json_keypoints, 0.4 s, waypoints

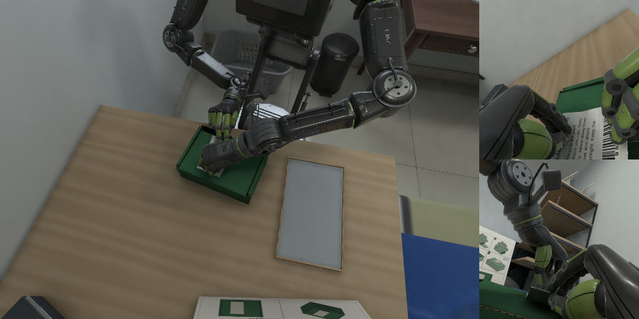R 471 -3 112, 88 26 -41, 45 -14 88, 0, tips 14 41 124, 24 52 125, 6 54 124, -10 43 56, -22 41 51. L 560 -1 99, 11 -18 -98, -50 84 -21, 0, tips 16 -45 123, 23 -52 125, 7 -51 124, -10 -43 56, -22 -42 51. Base. Camera 844 200 798, -43 -17 -89, -41 91 2
{"right": {"points": [366.4, -34.8, 160.4, 466.9, -2.0, 102.8, 475.9, -4.9, 120.4], "thumb": [14.1, 40.5, 123.8], "index": [23.7, 51.9, 124.8], "middle": [6.0, 54.1, 124.2], "ring": [-10.2, 42.8, 55.7], "little": [-21.6, 41.5, 51.0]}, "left": {"points": [546.6, 21.0, 216.3, 554.9, 7.5, 96.9, 564.9, -9.3, 101.2], "thumb": [15.5, -45.5, 123.2], "index": [23.3, -52.1, 125.4], "middle": [6.6, -51.2, 124.5], "ring": [-10.3, -43.1, 56.1], "little": [-22.0, -41.6, 51.1]}, "base": [0.0, 0.0, 0.000]}

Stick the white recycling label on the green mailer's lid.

{"right": {"points": [366.9, -34.9, 160.0, 465.7, -1.6, 99.0, 478.2, -5.5, 123.2], "thumb": [14.0, 35.1, 123.7], "index": [23.6, 56.4, 124.7], "middle": [6.0, 58.6, 124.1], "ring": [-10.4, 43.0, 55.3], "little": [-20.8, 40.8, 51.6]}, "left": {"points": [546.3, 20.8, 209.4, 554.2, 7.7, 89.9, 564.2, -9.1, 94.1], "thumb": [16.2, -57.6, 118.2], "index": [21.5, -44.6, 122.5], "middle": [5.5, -45.5, 121.2], "ring": [-10.4, -43.4, 56.0], "little": [-21.3, -40.8, 51.6]}}
